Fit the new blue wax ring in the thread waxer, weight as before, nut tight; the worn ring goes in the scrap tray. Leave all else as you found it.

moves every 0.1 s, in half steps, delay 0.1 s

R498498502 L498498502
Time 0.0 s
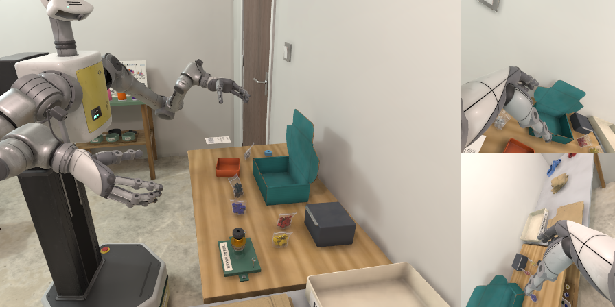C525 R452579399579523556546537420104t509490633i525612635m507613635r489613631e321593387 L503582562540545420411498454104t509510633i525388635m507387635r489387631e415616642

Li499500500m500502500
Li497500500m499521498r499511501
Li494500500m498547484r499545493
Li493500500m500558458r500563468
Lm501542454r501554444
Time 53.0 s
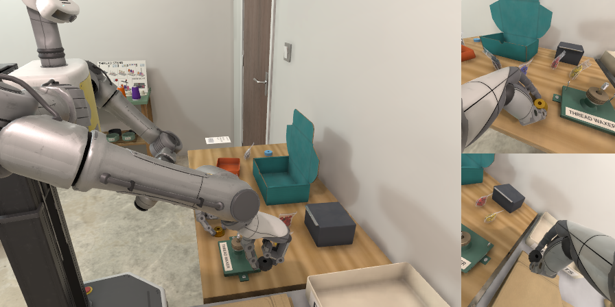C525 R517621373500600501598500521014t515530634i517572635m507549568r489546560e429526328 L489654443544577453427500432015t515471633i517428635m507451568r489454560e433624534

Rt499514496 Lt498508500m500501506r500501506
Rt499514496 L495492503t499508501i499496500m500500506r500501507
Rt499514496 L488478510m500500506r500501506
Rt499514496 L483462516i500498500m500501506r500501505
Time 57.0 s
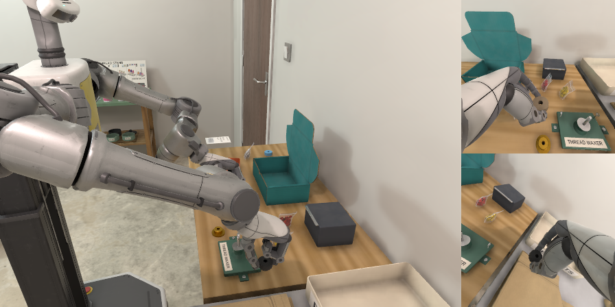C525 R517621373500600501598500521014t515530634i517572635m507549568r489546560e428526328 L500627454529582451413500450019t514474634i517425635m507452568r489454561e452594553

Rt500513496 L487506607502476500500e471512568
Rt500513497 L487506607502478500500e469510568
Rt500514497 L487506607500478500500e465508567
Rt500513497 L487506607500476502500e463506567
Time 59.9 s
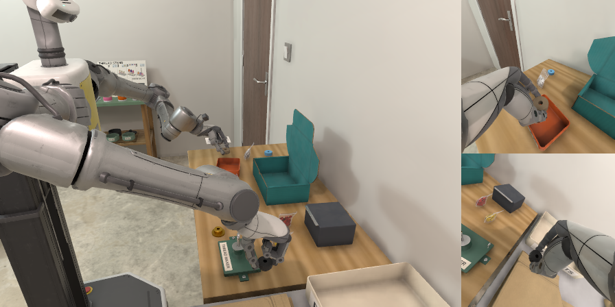C525 R516621373500600501598500521014t515530634i516572635m507549568r489546560e429526328 L494635546553582481465501406019t514474634i517425635m507452568r489454561e412593605

Rt499514497 L528552488
Rt499514497 L520552491e502540476
Rt499514497 L509546495500500500500e491544478
Rt499514496 L500544498
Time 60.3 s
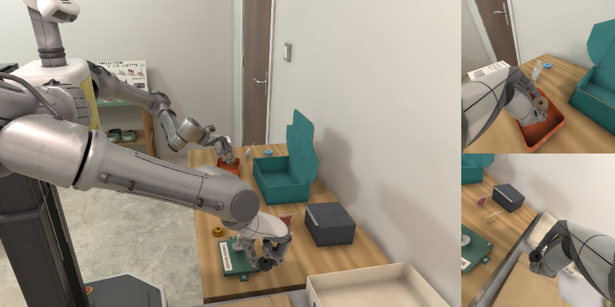C525 R517621373500600501598500521014t515530634i516572635m507549568r489546560e428526328 L499646544553583480465500406019t514474634i517425635m507452568r489454561e412601600

Rt498514496 L498538502
Rt498514496 L498528502
Rt498513496 L498518502t501493499i500507499e491520492
Rt498513496 L498510502t500498500i500502500e493516493
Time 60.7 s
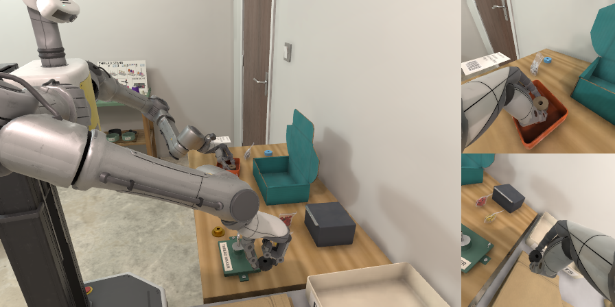C525 R517621373500600501598500521014t515530634i516572635m507549568r489546560e428526328 L499653544553583480465500406019t514474634i517425635m507452568r489454561e410605599

Rt498514496 Lt500501500i500499500e496506497
Rt498514496
Rt498514496 Lt500501500i501499500
Rt498514496 Lt500501500i500499500
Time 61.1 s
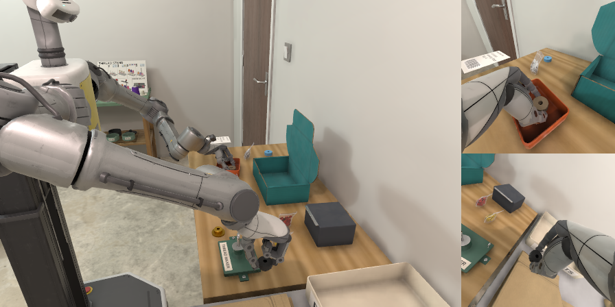C525 R517621373500600501598500521014t515530634i516572635m507549568r489546560e429526328 L499653544553583480465500406022t514476634i517423636m507452568r489454561e410606598

Rt498513496 Lt499504500i500497500
Rt498513496 Lt499506500i500495500m500501505r500501504
Rt498513497 Lt499507500i500496500m500501506r500502506
Rt498514497 Li499498500m500500506r500502507
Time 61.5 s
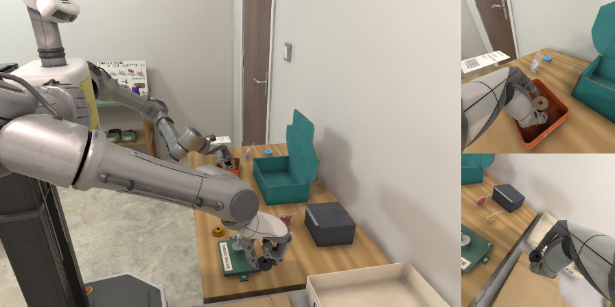C525 R517621373500600501598500521014t515530634i516572635m507549568r489546560e429526328 L499653544553583480465500406027t514479634i517419636m507453572r489455564e410606598

Rt498514497 L498486500t499504500m500500507r500501506
Rt498514496 L498466500m500500506r500500504
Rt498514496 L503444505500502500500t500502500i500497500r500500503
Rt498514496 L510430514500504500500t500501500e513460520
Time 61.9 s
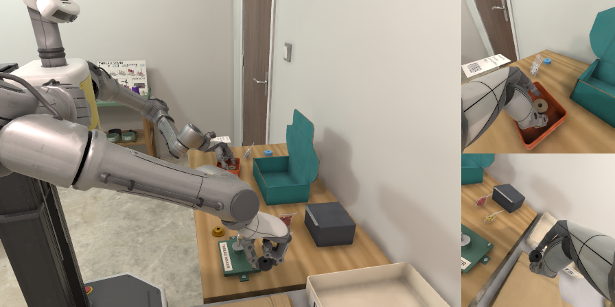C525 R517621373500600501598500521014t515530634i516572635m507549568r489546560e429526328 L500647544553583480465500406032t513483634i516418636m507453579r489456570e410604599

Rt498513496 L525430530498512498500e505444533
Rt498513496 L544440552496522497500t500499500m500500501e489434545
Rt498514496 L560450568496528497500e480430547
Rt497514497 L565454575497530495500e479430543
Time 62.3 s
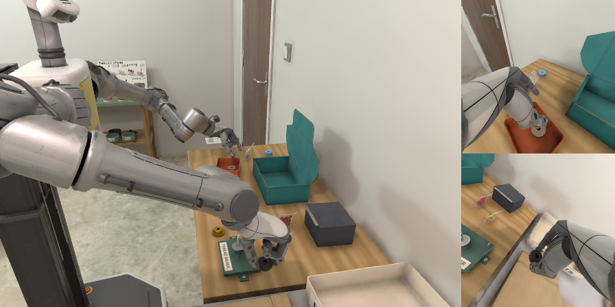C525 R517621373500600501598500521014t515530634i516572635m507549568r489546560e428526328 L509634553550582472452499412033t513483634i516416636m507453580r489456571e409591608

Rt497514497 L565458575497530495500e482436534
Rt497514496 L565458575497530495500e488440526
Rt497514496 L564466579497532495500
Rt497514496 L564480583497534495500
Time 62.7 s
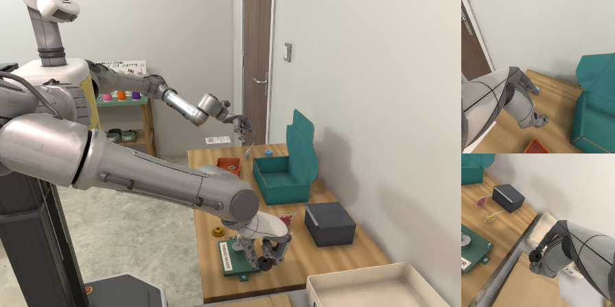C525 R517621373500600501598500521014t515530634i516572635m507549568r489546560e429526328 L523626568544580459433498425032t513483634i516415636m507453580r489456571e406578614

Rt497513496 L561496585495534495500
Rt497513496 L553512584495534495500
Rt497514496 L539520569497528495500
Rt497514496 L525520549499520496500
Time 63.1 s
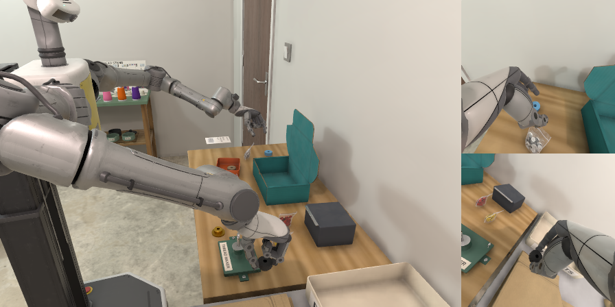C525 R517621373500600501598500521014t515530634i516572635m507549568r489546560e428526328 L534628584534577446417498444032t513483634i516415636m507453580r489456571e410569614

Rt497514496 L513520532498514498500
Rt497514496 L510522526498512498500e537466486
Rt497514496 L511526520498514500500e559440473
Rt497513496e508500503 L511528520498512498500e582414457
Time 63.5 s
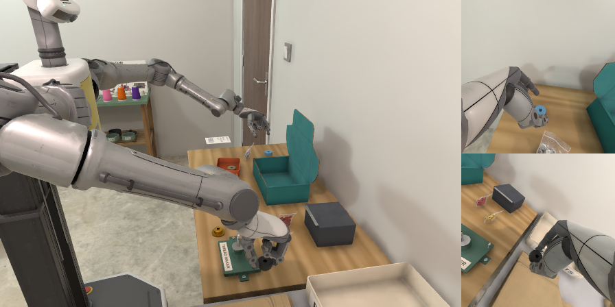C525 R516621373500600501598500521014t515530634i516572635m507549568r489546560e428526328 L537634589529576441411498454032t513483634i516415636m507453580r489456571e418560611

Rt497513496i503487496e506500501 L510524524500508498500e593412436
Rt497513496 L507512532502506498500e584440434
Rt496514497i502487497 L503510529502508498500
Rt496514496 L500518524502508500500
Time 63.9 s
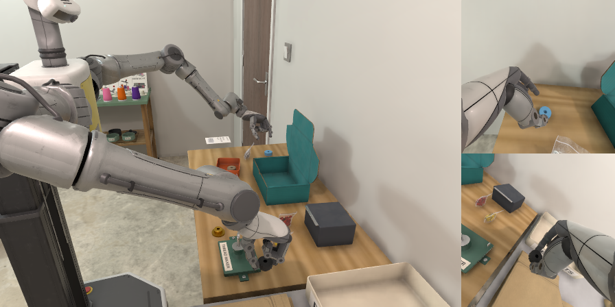C525 R517621373500600501598500521014t515529634i517571635m507549568r489546560e428526328 L540637595527575439409500460032t513483634i516415636m507453580r489456571e434548600

Rt497514496 L499526520500508500500
Rt497514496 L499526516498508500500e512550486
Rt497513496 L500528514498508500500e508558487
Rt497513496 L500518512500506500500e506546489
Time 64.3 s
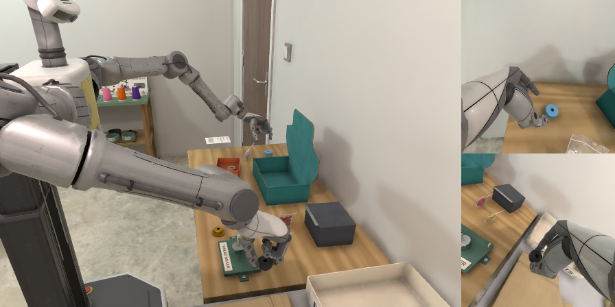C525 R517621373500600501598500521014t515530634i517572635m507549568r489546560e428526328 L540643598523575437406500466032t513483634i516415636m507453580r489456571e437557597

Rt496513497
Rt496513497
Rt496513497
Rt497514496
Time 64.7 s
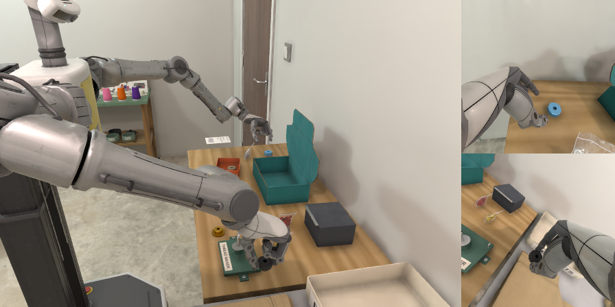C525 R516621373500600501598500521014t515530634i517572635m507549568r489546560e428526328 L540644599522575437406500467032t513483634i516415636m507453580r489456571e437559597

Rt497514496
Rt497514496
Rt497514496
Rt497514496
Rt497513496 L496498499
Rt497513496
Rt497513496 L496498499
Rt497513497
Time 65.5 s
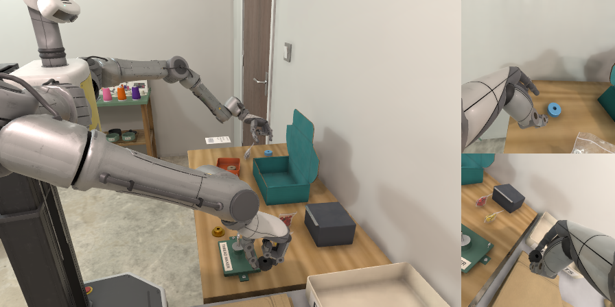C525 R517621373500600501598500521014t515530634i517572635m507549568r489546560e428526328 L540644599522575437406500467032t513483634i516415636m507453580r489456571e437559597

Rt497513497 L496498499
Rt497513497
Rt497514496i502487496 L496498499
Rt497514496 L496502497
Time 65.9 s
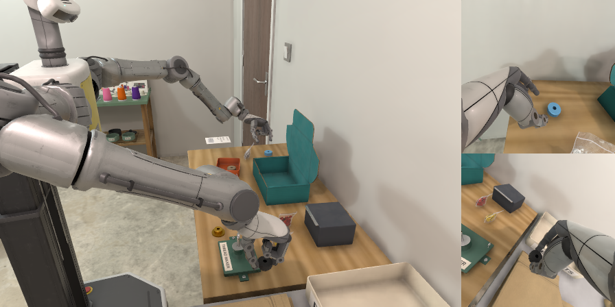C525 R517621373500600501598500521014t515530634i517572635m507549568r489546560e428526328 L540644599522575437406500467032t513483634i516415636m507453580r489456571e437559597

Rt497514496 L500512488e500524498
Rt497514496 L505524479500500498500e499538496
Rt497514496 L507532471e501544492
Rt497514497 L510530465e504544488
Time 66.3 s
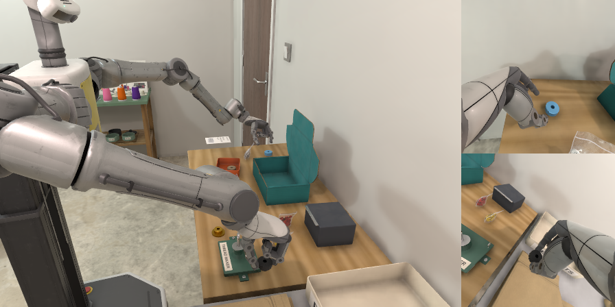C525 R517621373500600501598500521014t515530634i517572635m507549568r489546560e428526328 L541647595522575437406500467032t513483634i516415636m507453580r489456571e436564597

Rt497514497 L510526465
Rt497514496 L507522469t500498500i500503500
Rt497514496 L506514475t501495500i500506500
Rt497514496 L503510482t501492500i500509500
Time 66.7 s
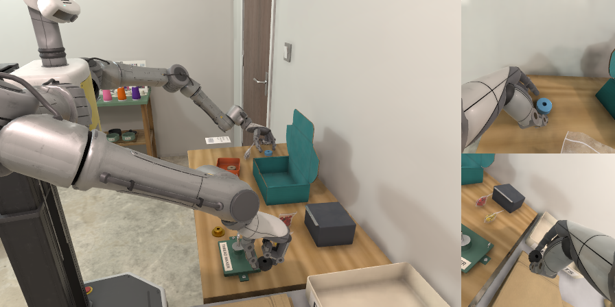C525 R517621373500600501598500521014t515530634i517571635m507549568r489546560e428526328 L544653588522575437406500467031t513482634i516417636m507453580r489456571e437569595

Rt497514496 L499502492t502491500i500506500
Rt497514496 Lt501497500i500506500
Rt497514496 Lt501497500
Rt497514496 Lt500499499i501505499
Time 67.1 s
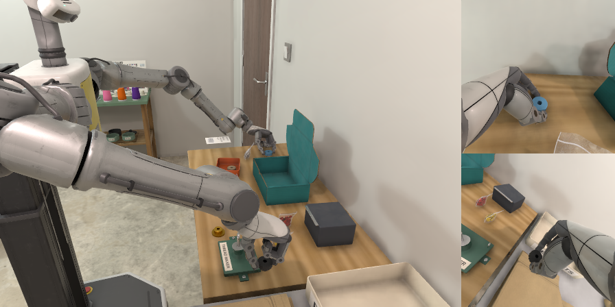C525 R517621373500600501598500521014t515530634i517572635m507549568r489546560e428526328 L545654587522575438406500467020t514475634i516424636m507453580r489456571e437570594

Rt497514496 Lt500492498i501508498m500500497r500500498
Rt497514496 Lt501487497i502513496r500500497
Rt497514496 L496492499t501487497i501511497m500500496
Rt497514496 L496474499t501487497i501512497m500500497r500500497
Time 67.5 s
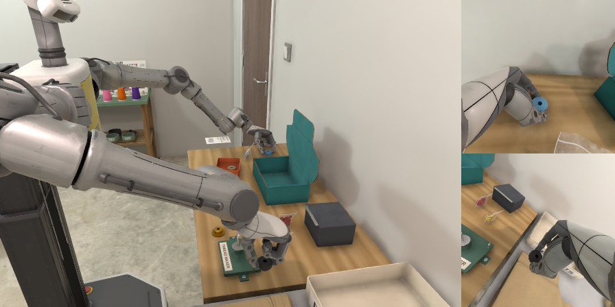C525 R517621373500600501598500521014t515530634i517572635m507549568r489546560e428526328 L545654587522575438406500467019t514475634i517427635m507453578r489456569e437569594

Rt497514496 L494454497t501487498i501511498m500500497r500500497
Rt497514496 L490444484t501487498m500500497r500500497
Rt497514496 L487442466t501487498m500500497r500499497
Rt497514496 L479448440t501488497m500500497r500499497
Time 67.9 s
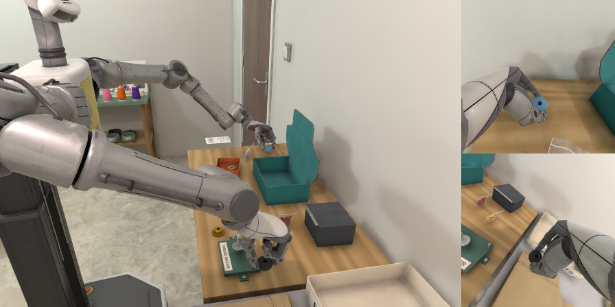C525 R517621373500600501598500521014t515530634i517572635m507549568r489546560e428526328 L544645584523575438406501466018t515474634i517426635m507453574r489456565e433560600

Rt497514497 L475450419498502500500t501488497i502513497m500500497r500499497
Rt497514497 L472452410498504500500t501488497m500500497r500499497
Rt497514496 L472454408t500488498i501513497m500500497
Rt498514496 L473456406t501488498m500499498r500499498
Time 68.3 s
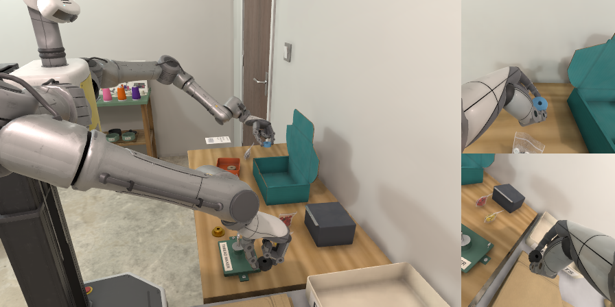C525 R516621373500600501598500521014t515529634i517571635m507549568r489546560e428526328 L539634567522575437405501467018t515474634i517426636m507453570r489455562e423563608

Rt498514496 L473460406500502500500t501488498m500499498r500499499
Rt498514496 L471464404t501488497
Rt498514496 L471468402498502500500t501487497i502512497
Rt498514496 L471474402498504500500t501487497e512520488
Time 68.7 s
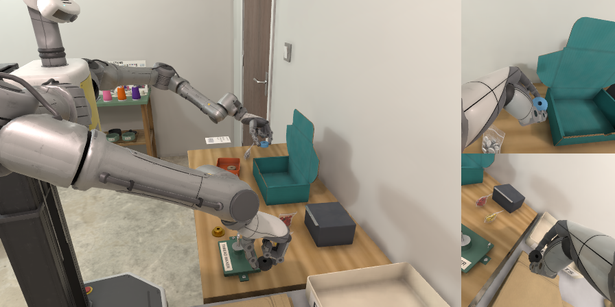C525 R517621373500600501598500521014t515530634i517572635m507549568r489546560e428526328 L534626547522575438405501468019t515474634i516426635m507452568r489454560e420570608

Rt498514496 L471476404t501488497e517518484
Rt498514496 L471476404t501488497e522522479
Rt498514496 L471478402498502500500t501488497e526520476
Rt498514497 L472480400t501487497e531520471
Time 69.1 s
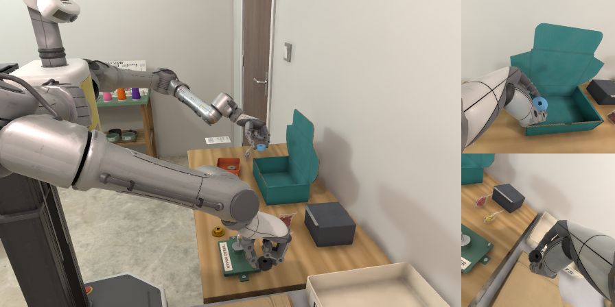C525 R517621373500600501598500521014t515530634i517572635m507549568r489546560e428526328 L528621526521575437405501469019t515474634i516426635m507452568r489454560e424575604

Rt498514497 L471482402500504500500t501487497e536520465
Rt498514496 L471484402t501487497e536520463
Rt498514496 L471486402t501487497e539520458
Rt498514496 L472486400498502500500t501487497e542520452
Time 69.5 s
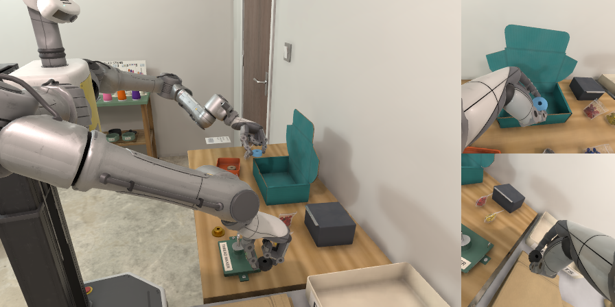C525 R517621373500600501598500521014t515530634i517572635m507549568r489546560e428526328 L522618505520575437404501471019t515474634i516426635m507452568r489454560e432579597

Rt498514496 L471488402t501488497e543522446
Rt498514496 L469492402500502500500t501488497e544522440
Rt498514496 L470494400500502500500t501488497e543522436
Rt498514496 L470496400t501487497e542522430
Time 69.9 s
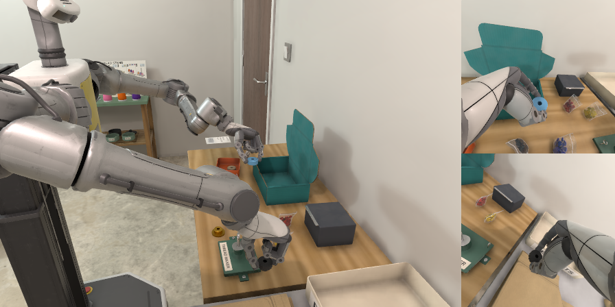C525 R517621373500600501598500521014t515530634i517572635m507549568r489546560e428526328 L516616483519575436404500472019t515474634i516426635m507452568r489454560e441584584

Rt498514496 L471498402500502500500t501487497e540520427
Rt498514496 L471502402t501487497e539520423
Rt498514497 L471504402500502500500t501487497e535522419
Rt498514497 L472506400t501487497e530522416
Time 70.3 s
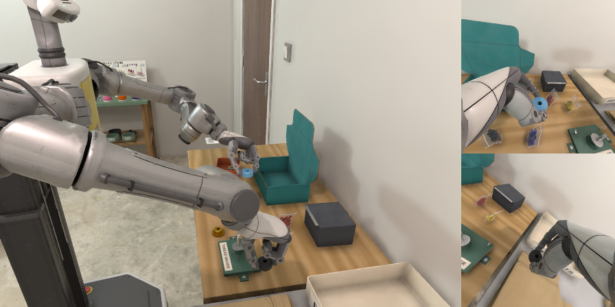C525 R517621373500600501598500521014t515530634i517572635m507549568r489546560e428526328 L511616461518575436404500473019t515474634i516426635m507452568r489454560e449588568

Rt498514497 L469508402498502500500t501487497e526520413
Rt498514496 L469510402t501487497e523518410
Rt498514496 L471512404500502500500t501487497e516520411
Rt498514496 L475512415t501487497e511516417
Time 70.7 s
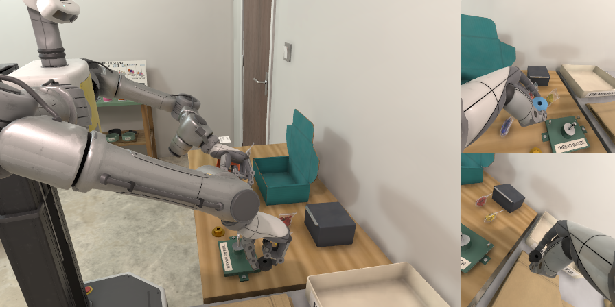C525 R517621373500600501598500521014t515530634i517572635m507549568r489546560e428526328 L505619440517575436403500474019t515474634i516426635m507452568r489454560e454592549

Rt498514496 L477512429t501488497e507512430
Rt498514496 L484510451t501488497
Rt498514496 L489504470t500488498
Rt498514496 L494500487t500487498
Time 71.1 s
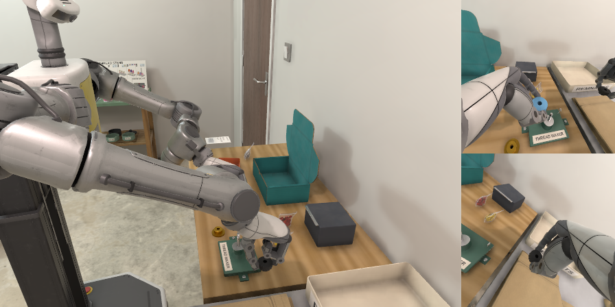C525 R517621373500600501598500521014t515530634i517572635m507549568r489546560e428526328 L501622426517575436403500474019t515474634i516426635m507452568r489454560e455595538

Rt498514496 Lt500487498
Rt498514496 Lt501487497
Rt498514496 Lt501487497
Rt498514496 Lt501487497
Rt498514496 Lt500487497
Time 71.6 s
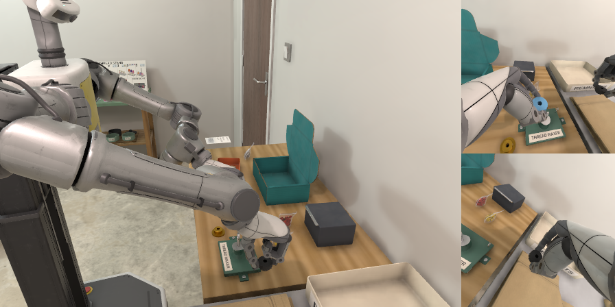C525 R517621373500600501598500521014t515530634i517572635m507549568r489546560e428526328 L501622425517575436403500475019t515474634i516426635m507452568r489454560e454595538

Rt499514496 Lt500487497
Rt499514496 Lt500487497
Rt499514496 Lt500487497
Rt499514497 Lt500487497
Rt499514497 L497498504t500487497
Rt499514497 Lt500487497
Rt499514496i501488497 Lt500487497
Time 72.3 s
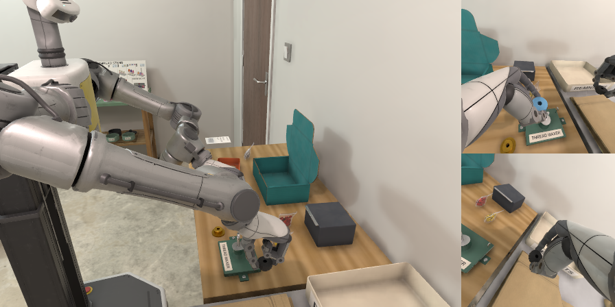C525 R517621373500600501598500521014t515530634i517572635m507549568r489546560e428526328 L501622425517575436403500475019t515474634i516426635m507452568r489454560e454595538

Rt499514496 Lt500487497
Rt499514496 Lt500487497
Rt499514496 Lt500487497
Rt499513496i502487496 L501506492t500487497
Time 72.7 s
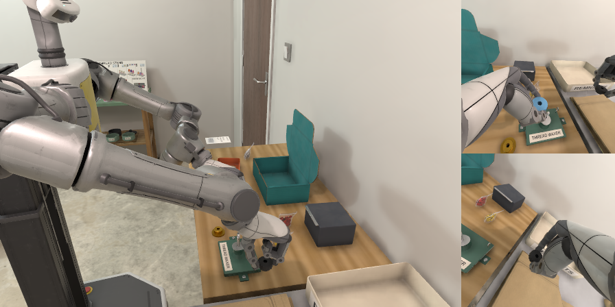C525 R517621373500600501598500521014t515530634i516572635m507549568r489546560e428526328 L501622425517575436403500475019t515474634i516426635m507452568r489454560e454595538

Rt499513496 L503516480t500487497
Rt499513496 L504524472t500487497
Rt499514497i502487497 L507526469t500487497e498508465
Rt499514497 L506526473t500487497e499504469
